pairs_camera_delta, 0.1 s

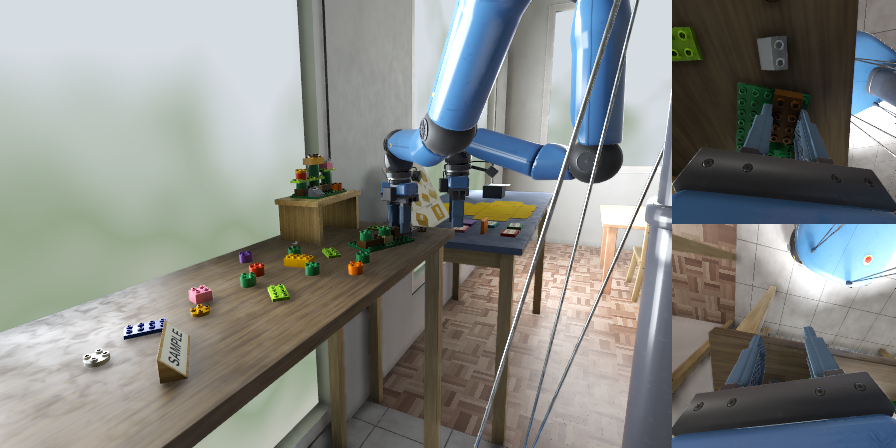R 326 -10 1107, 4 98 22, -15 22 -96, 50. L 173 9 1109, 4 98 21, 60 14 -79, 30. Base. Camera 1198, -4 -98 -21

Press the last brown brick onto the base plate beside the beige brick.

R: position x=+0 y=+0 z=+0 | L: position x=-1 y=+1 z=+0 rotation rx=+0.1 ry=+0.1 rz=+0.0 grip=-30 | base forward=+0 left=+0 turn_left=+0.0
